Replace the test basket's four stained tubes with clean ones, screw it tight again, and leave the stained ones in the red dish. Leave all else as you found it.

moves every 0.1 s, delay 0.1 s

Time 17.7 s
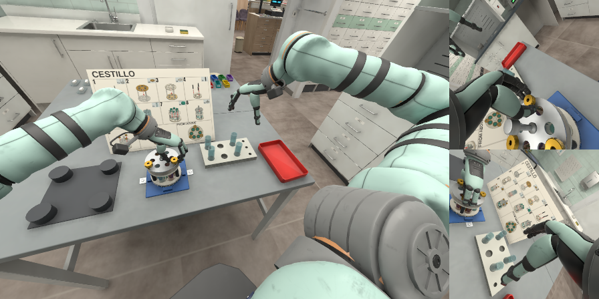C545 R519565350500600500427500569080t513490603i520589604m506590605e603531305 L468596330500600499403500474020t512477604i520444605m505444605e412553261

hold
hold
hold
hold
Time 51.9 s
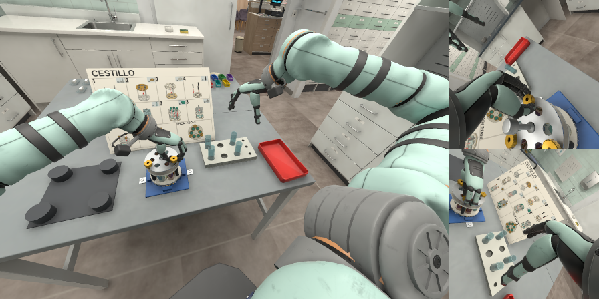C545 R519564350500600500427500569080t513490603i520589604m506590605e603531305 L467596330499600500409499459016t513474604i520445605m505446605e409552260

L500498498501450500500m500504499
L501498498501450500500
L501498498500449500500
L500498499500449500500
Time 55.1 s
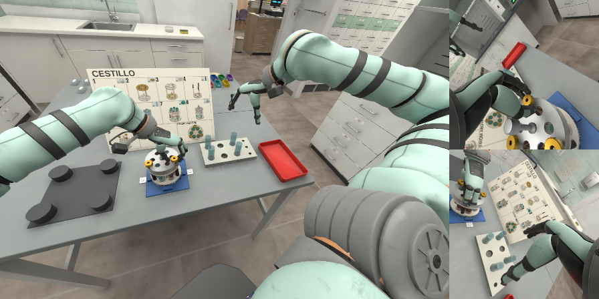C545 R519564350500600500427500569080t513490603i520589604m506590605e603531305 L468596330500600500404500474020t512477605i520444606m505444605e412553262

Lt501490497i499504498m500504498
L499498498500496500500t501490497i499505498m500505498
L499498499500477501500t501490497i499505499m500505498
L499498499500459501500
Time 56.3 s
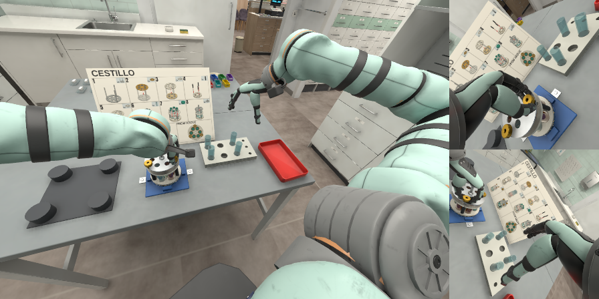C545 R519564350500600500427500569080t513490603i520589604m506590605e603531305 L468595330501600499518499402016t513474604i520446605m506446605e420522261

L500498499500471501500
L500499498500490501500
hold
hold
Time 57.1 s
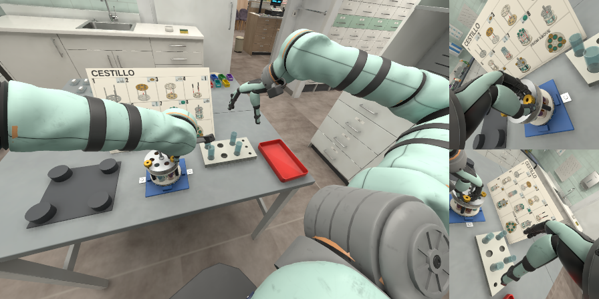C545 R519564350500600500427500569080t513490603i520589604m506590605e603531305 L468595330500600500560500420016t513475604i520446606m506446605e434518263

L499499499500533500500t500501500i500498500m500498500
L499498498500547500500t500501500
L498498498500551499500
L499499498500551499500
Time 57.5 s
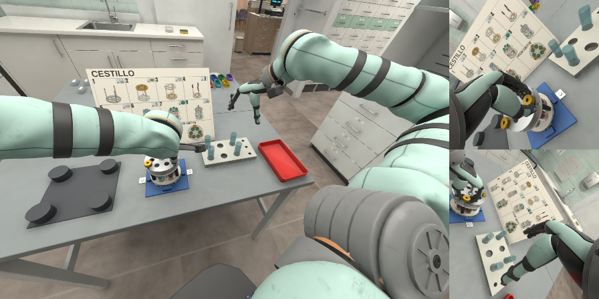C545 R519564350500600500427500569080t513490603i520589604m506590605e603531305 L468596330499600499521499402020t513477605i520444606m506444605e421521261

L500499499501551499500
L500498499501551499500
L499498499500551499500m500501499
L499498499500551499500i500499500
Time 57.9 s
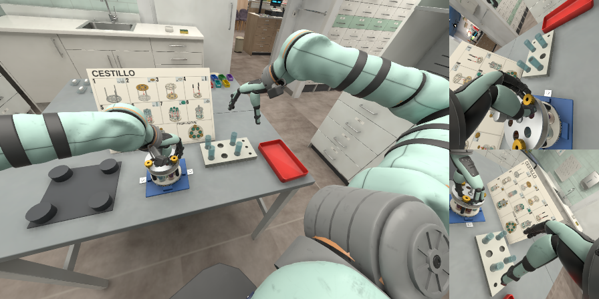C545 R519564350500600500427500569080t513490603i520589604m506590605e603531305 L468596330499600499447499415021t513477605i521444606m506444605e407535257

L500498499500551498500
L500499499500540498500
L501499498501519499500
Lm500500501
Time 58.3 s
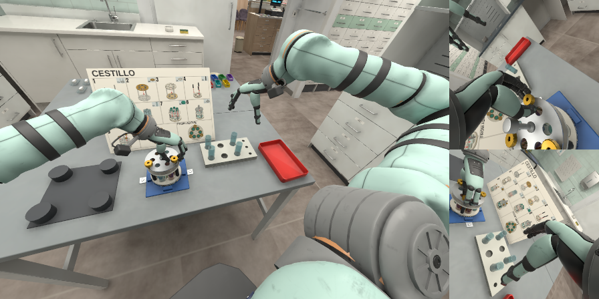C545 R519565350500600500427500569080t513490603i520589604m506590605e603531305 L467595330500600499405500470021t513477605i521443606m506444604e412551261

hold
hold
Lt500496500i499506499m500505500
Lt500496499i499504499m500502499
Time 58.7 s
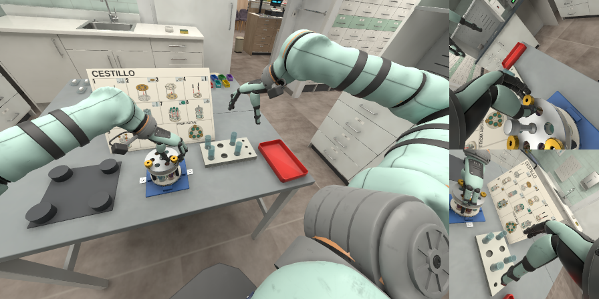C545 R519564350500600500427500569080t513490603i520589604m506590605e603531305 L468595330500600500403500474021t513477605i521443606m506444605e412552262

L499498499500499500500t501493498i499505499m499503499
L499498498500495500500t501490497i499504499m499504498
L499498498500478501500t500494498i500503499m500503499
L499498499500459501500t500494499i500504499m500504499e482472488
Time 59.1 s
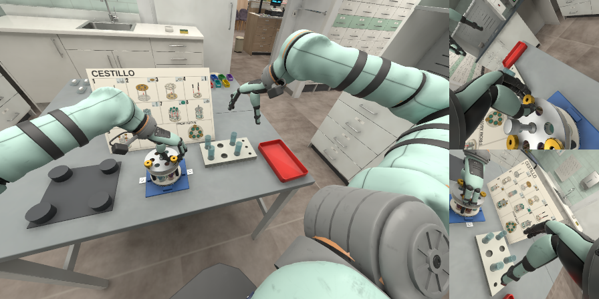C545 R519565350500600500427500569080t513490603i520589604m506590605e603531305 L467595330500600500404500471016t513474604i520446605m505445605e411552261

L500498498501451500500
L500498498501450499500t501493499i499505499
L500498498500450499500t501492498i498506499
L501498498500449500500t501491497m500504498
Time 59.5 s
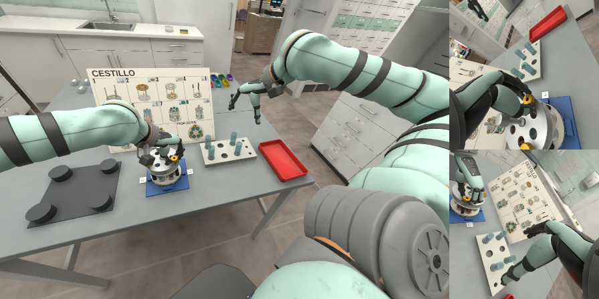C545 R519564350500600500427500569080t513490603i520589604m506590605e603531305 L468595331500600500444499417016t512474604i521446605m505446605e407535257

L501499498500449500500i499506498
L500498499501449501500t502491497
L500498499501449501500
L500498499501452501500
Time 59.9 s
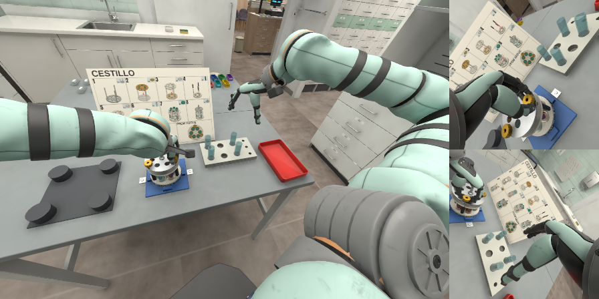C545 R519564350500600500427500569080t513490603i520589604m506590605e603531305 L468596330501600499518499402015t512474604i520447605m505446605e422519260

L500498498500470501500
hold
Lt503492498i499503499m500502499
Lt503494499m500502500
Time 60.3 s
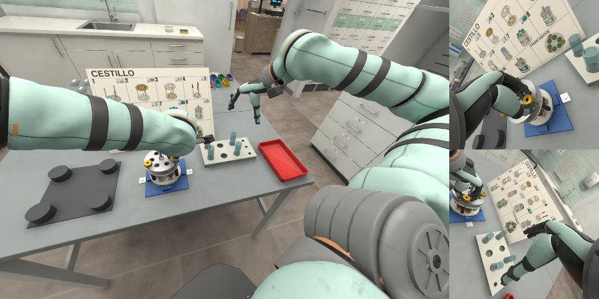C545 R519565350500600500427500569080t513490603i520589604m506590605e602531305 L467596330500600500559500420015t512474604i521447605m505446604e435516263

hold
Lt500496499i499502499m500501499
L499498499500501500500t499499500i500501500m500500499
L499498499500511500500t499501500i500499500m500499500
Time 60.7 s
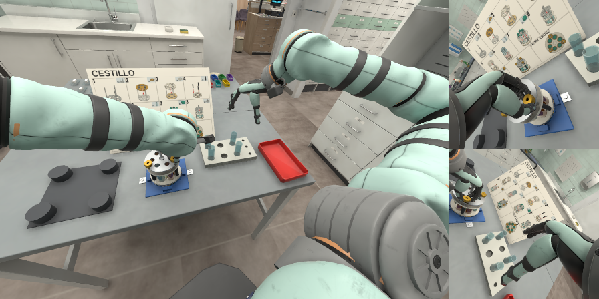C545 R519564350500600500427500569080t513490603i520589604m506590605e603531305 L468595330500600500559500419016t513474604i520446605m505446605e436516263

L499498499500530500500t500501500i500499500m500498500
L499499498500545500500t500501499i500498500
L499499498500550499500i500499500
L499499498500551499500
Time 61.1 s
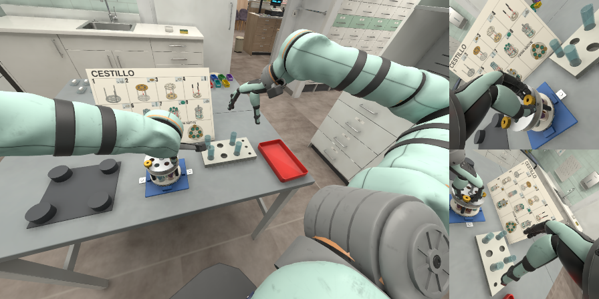C545 R519564350500600500427500569080t513490603i520589604m506590605e603531305 L467595330499600499523500403020t512477604i521444605m505444604e423519261

L500499498500552499500
L500498499500551499500
L500498500501550499500m500501500
L500499499500551498500
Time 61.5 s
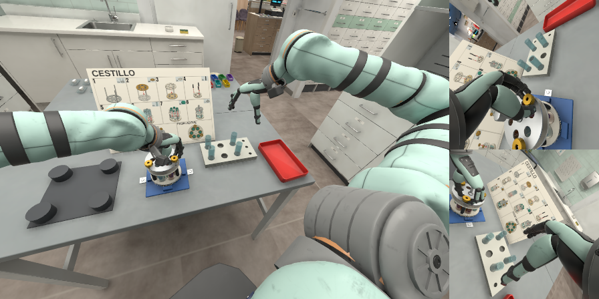C545 R519564350500600500427500569080t513490603i520589604m506590605e603531305 L468595330498600499449498414021t512477604i521443605m505444604e408533257

L499499498500551498500
L500499498500542498500
L501499498500522499500
hold
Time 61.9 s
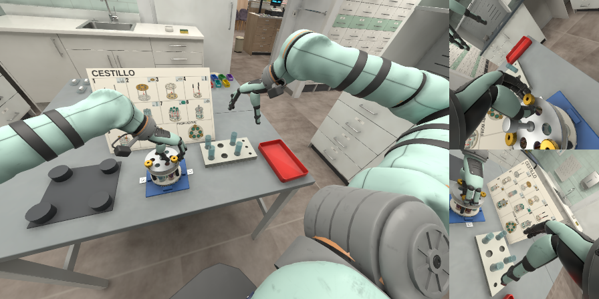C545 R519564350500600500427500569080t513490603i520589604m506590605e603531305 L468595330500600500405500469021t512477604i521443605m505444605e411551261

hold
hold
Lt500497501i499505500m500499501
L500498499500499500500
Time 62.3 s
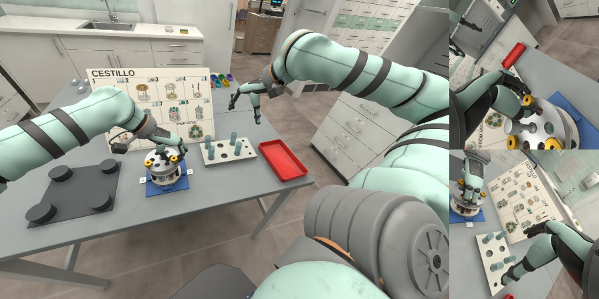C545 R519564350500600500427500569080t513490603i520589604m506590605e603531305 L467595330500600500403500474020t512477604i521444605m505444605e412551262

Li499500500
L499499498500495500500t501499499i500502499m500502499
L499499499500478501500t501494498i500504499m500504499
L500499499500459501500e482471487
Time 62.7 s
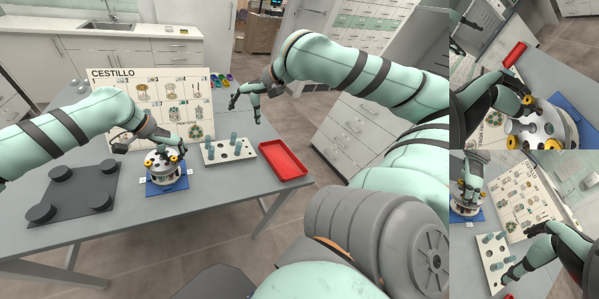C545 R519564350500600500427500569080t513490603i520589604m506590605e603531305 L467595330500600499404500471018t512475605i520445605m505444605e411551261

L500498498501451500500t501493498i499505499m500503499
L500498497501450500500t501492498i498506498
L501498497501449500500t502491498m500502499
L501498498501449500500t502492498
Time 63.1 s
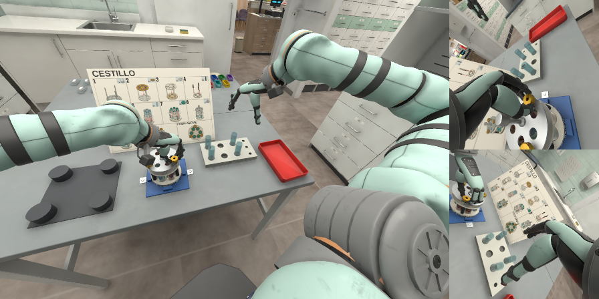C545 R519564350500600500427500569080t513490603i520589604m506590605e603531305 L468596330499600499444499417016t512474604i521446606m505446605e408534258

L500498499501449500500
L500498499500449500500t503492498m500503499
L500497499500449501500
L500497499501453501500
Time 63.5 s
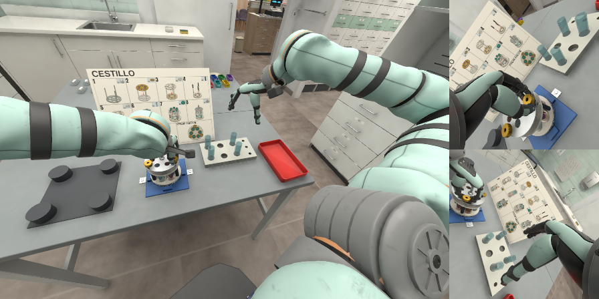C545 R519565351500600500427500569080t513490603i520589604m506590605e603531305 L468596330501600499518499402015t512474604i520446605m505446605e423518260

L500498499501471501500
L500498498500490501500
L499498498500498501500
Lt502495499i500504499m500501500
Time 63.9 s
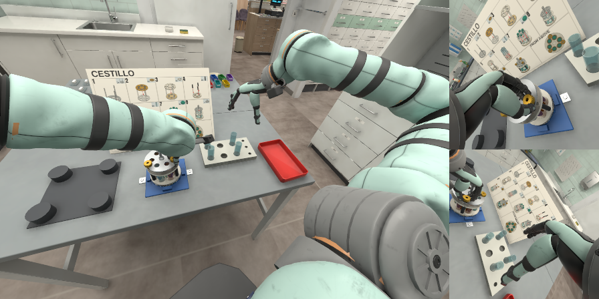C545 R519565350500600500427500569080t513490603i520589604m506590605e602531305 L467596330501600500559499420016t512474604i520446605m505446605e436515263

Lt501496499i500503499
L500498499500501500500t500498500i500501500m500500499
L500498499500505500500t499500500i499500500m500499500
L499498498500522500500t500501500i499499500
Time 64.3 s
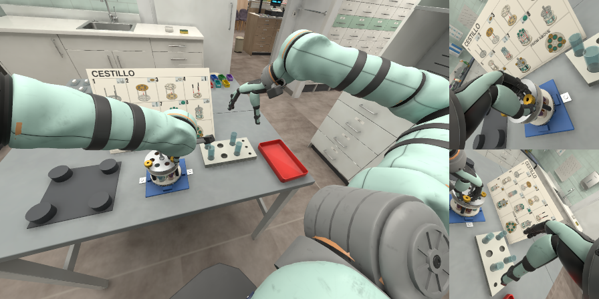C545 R519565350500600500427500569080t513490603i520589604m506590605e603531305 L468596330500600500559500419017t512475604i520446605m505446605e437515263

L499499498500541500500t500501500i500498500m500498500
L499499498500549499500i500499500
L499498498500551499500
L500498498500552499500
